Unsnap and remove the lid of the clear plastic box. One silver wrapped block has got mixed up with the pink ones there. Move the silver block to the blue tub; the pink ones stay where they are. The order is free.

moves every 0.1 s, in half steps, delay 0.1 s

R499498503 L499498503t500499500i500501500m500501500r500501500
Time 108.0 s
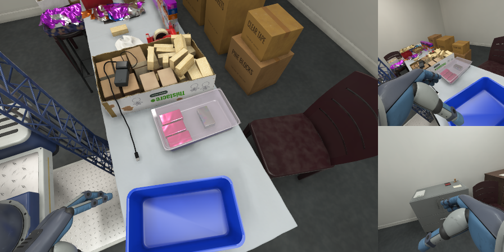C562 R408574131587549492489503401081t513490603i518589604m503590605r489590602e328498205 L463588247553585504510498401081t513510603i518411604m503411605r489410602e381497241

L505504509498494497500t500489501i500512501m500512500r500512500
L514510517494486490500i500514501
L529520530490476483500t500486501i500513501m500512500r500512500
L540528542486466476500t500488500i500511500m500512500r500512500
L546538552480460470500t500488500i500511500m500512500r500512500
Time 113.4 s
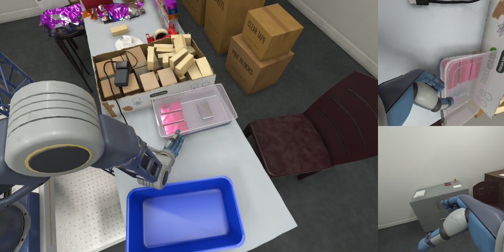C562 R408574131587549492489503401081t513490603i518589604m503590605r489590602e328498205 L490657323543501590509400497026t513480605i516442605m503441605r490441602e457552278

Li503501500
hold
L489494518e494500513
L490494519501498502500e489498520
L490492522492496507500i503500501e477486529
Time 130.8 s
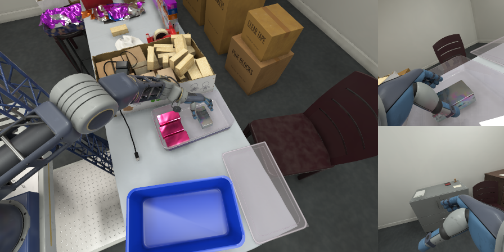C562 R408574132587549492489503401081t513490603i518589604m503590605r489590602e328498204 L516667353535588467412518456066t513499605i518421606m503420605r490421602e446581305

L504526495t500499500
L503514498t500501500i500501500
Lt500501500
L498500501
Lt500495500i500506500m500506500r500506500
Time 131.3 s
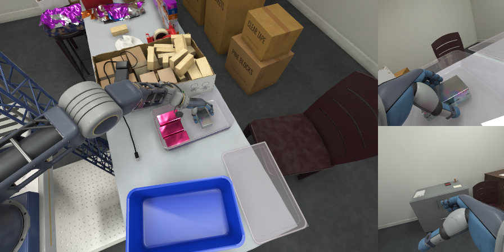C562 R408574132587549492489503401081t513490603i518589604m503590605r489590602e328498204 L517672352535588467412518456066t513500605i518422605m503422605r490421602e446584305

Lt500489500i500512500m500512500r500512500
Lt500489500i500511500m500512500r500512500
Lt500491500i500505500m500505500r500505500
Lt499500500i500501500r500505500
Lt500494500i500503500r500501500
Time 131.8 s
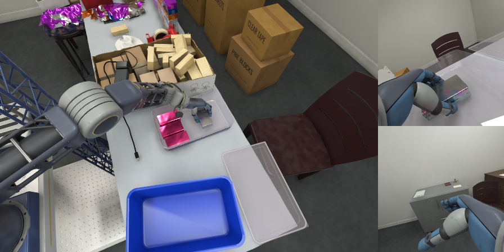C562 R408574132587549492489503401081t513490603i518589604m503590605r489590602e328498204 L517672352535588467412518456048t513492605i518432605m503432606r490432602e446584305

Lt500488499i500507499m500503499
Lt500485498i500507499m500504499r500501500
Lt500485498i500509499m500505499
Lt500485498i500510499m500506499r500502500
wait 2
Lr500502500
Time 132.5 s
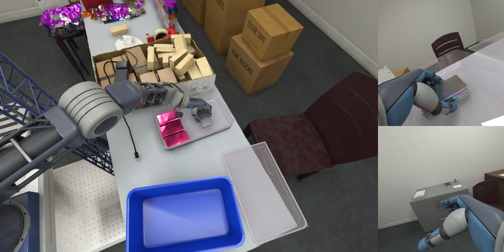C562 R408574132587549492489503401081t513490603i518589604m503590605r489590602e328498204 L517672352535588467412518456045t513490605i518433605m503433605r490432602e446584305

L499494498
L498476497
L498452492
L499432489
L499420487500502500500
L498428488
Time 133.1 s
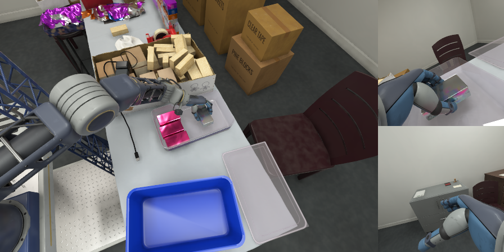C562 R408574132587549492489503401081t513490603i518589604m503590605r489590602e328498204 L517661350535588468412519456045t513491605i518434605m503433605r490433602e447571303

L499448489
L500472496
hold
hold
hold
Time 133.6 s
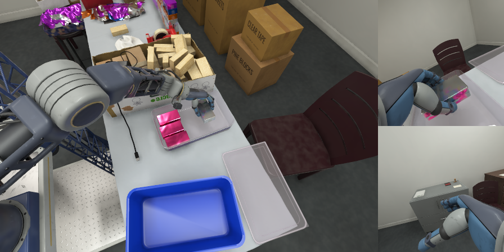C562 R408574132587549492489503401081t513490603i518589604m503590605r489590602e328498204 L517652348535588467412518456045t513491605i518434605m503433605r490433602e447565301

L497480490
L498458476
L500444452
L499444429500498500500
L498456404
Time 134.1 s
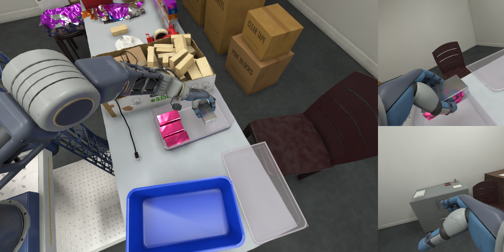C562 R408574132587549492489503401081t513490603i518589604m503590605r489590602e328498204 L517642338535588468412519456045t513491605i518434605m503433605r490433602e447552294

L497474386
L498486375
L498490375
L498492375500498500500
L498492375
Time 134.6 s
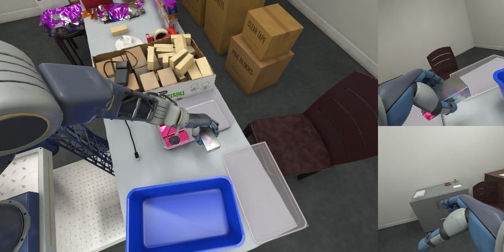C562 R408574132587549492489503401081t513490603i518589604m503590605r489590602e328498204 L517638305536588468413519455045t513491605i518434605m503433605r490433602e448536276

L498492375
L499492376
L499492376
L497496377
L498512388498498501500
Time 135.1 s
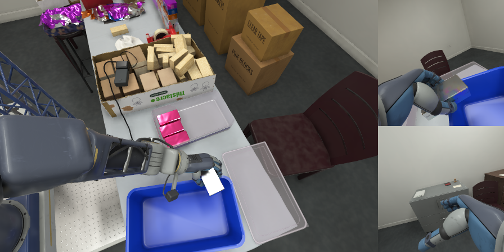C562 R408574132587549492489503401081t513490603i518589604m503590605r489590602e328498204 L517636274536588468413519455045t513491605i518434605m503433605r490433602e449529259

L499532406
L498556436
L498574464
L498586485
L499586494
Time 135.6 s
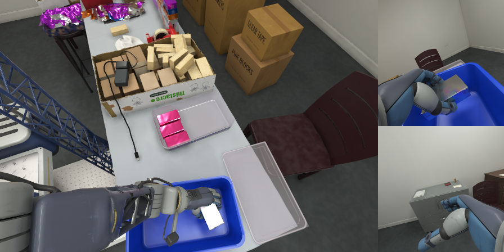C562 R408574131587549492489503401081t513490603i518589604m503590605r489590602e328498204 L517653255535588468413518454045t513491605i518434605m503433605r490433602e460540244

L498576497
L498562497
L498546497
L497532499
L498524501
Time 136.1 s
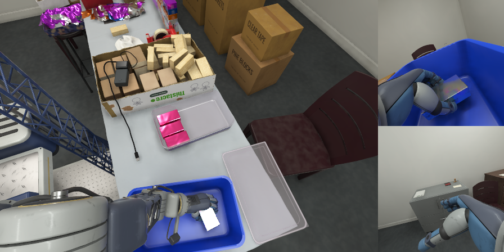C562 R408574131587549492489503401081t513490603i518589604m503590605r489590602e328498204 L516669254535588468413518454045t513491605i518434605m503433605r490433602e467555244

L499518503
L498510501r500503499
hold
hold
hold
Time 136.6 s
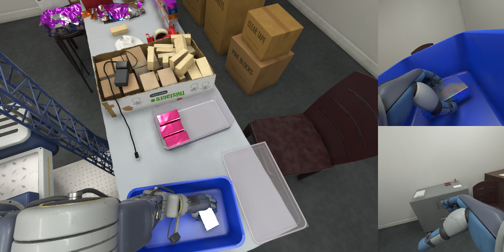C562 R408574132587549492489503401081t513490603i518589604m503590605r489590602e328498204 L516672254535588468413518454045t513491605i518434605m503434605r490433602e468558244

hold
hold
L499496503
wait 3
L500498500t500492500i500504500m500502500r500501500
Lt500499500i500501500m500501500r500501500
Lt500502500i500498500m500498500r500498500
Lt500504500i500496500m500496500r500495500
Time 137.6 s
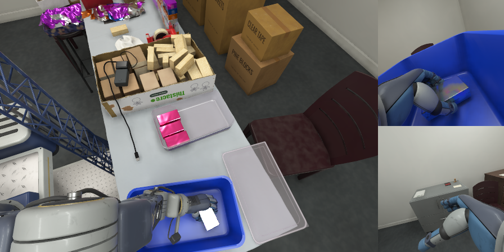C562 R408574131587549492489503401081t513490603i518589604m503590605r489590602e328498204 L517672254535588468413518454048t513493605i518433605m503433605r489433602e468558244

Lt500508500i500489500m500489500r500489500
Li500490500
Lt500503500i500494500
hold
L497488502
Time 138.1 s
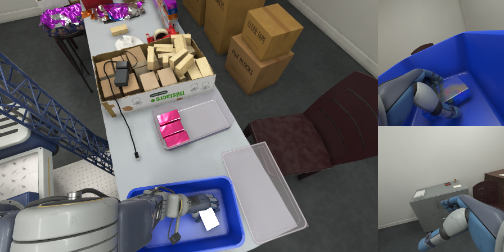C562 R408574131587549492489503401081t513490603i518589604m503590605r489590602e328498204 L517672254535588468413518454065t513499605i518423605m503422605r489422602e468558244

L494470501
L492450502e482456489
L490436503e475444489
L489422504e466430497
L486408503e454416503
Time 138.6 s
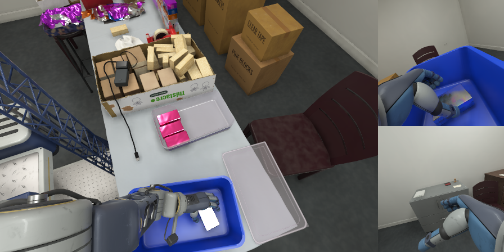C562 R408574131587549492489503401081t513490603i518589604m503590605r489590602e328498205 L515658254535588468413518454064t513499605i518423605m503422605r489422602e462545243

L480400502
L473396501
L462404499
L453418495
L455438494
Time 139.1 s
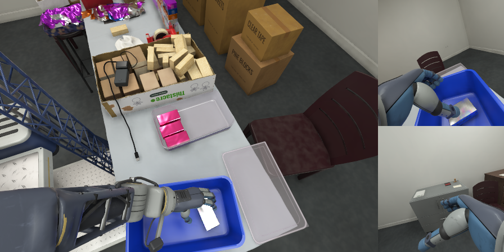C562 R408574131587549492489503401081t513490603i518589604m503590605r489590602e328498205 L507633254535588468413518454064t513499605i518423605m503422605r489422602e444522243

L465456495
L477474497
hold
hold
hold
